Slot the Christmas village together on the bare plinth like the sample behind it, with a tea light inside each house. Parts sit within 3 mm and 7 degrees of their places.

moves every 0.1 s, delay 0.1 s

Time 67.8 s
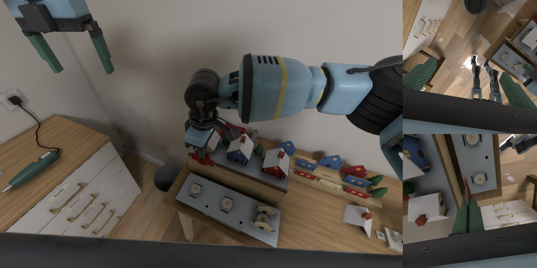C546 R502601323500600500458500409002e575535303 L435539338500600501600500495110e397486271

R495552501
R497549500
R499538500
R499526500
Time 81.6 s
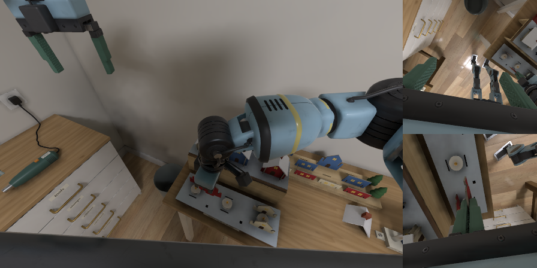C546 R506615306501600500457500410002e580542303 L435539338500600501600500495110e397486271

R472533510
R484530505
R494524502
R500513501
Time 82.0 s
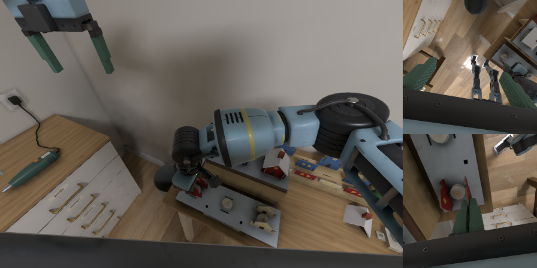C546 R494627309501600500457500410002e567551304 L435539338500600501600500495110e397486271

hold
hold
R500500500
hold
R500501502499500500500
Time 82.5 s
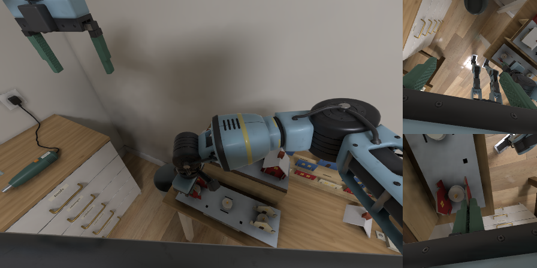C546 R493631310500600500457500410002e566553304 L435539338500600501600500495110e397486271

R501503503
R501504502
R501505501500499500500
R500505501
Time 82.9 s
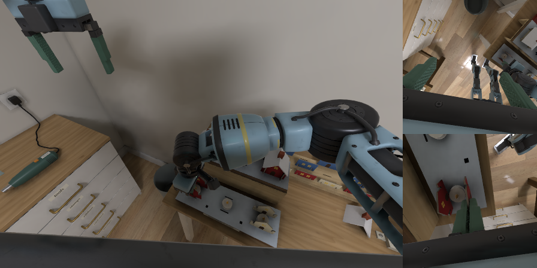C546 R494632310500600499457499410002e566553304 L435539338500600501600500495110e397486271

R500505500
R500505500
R500505500
R500500500
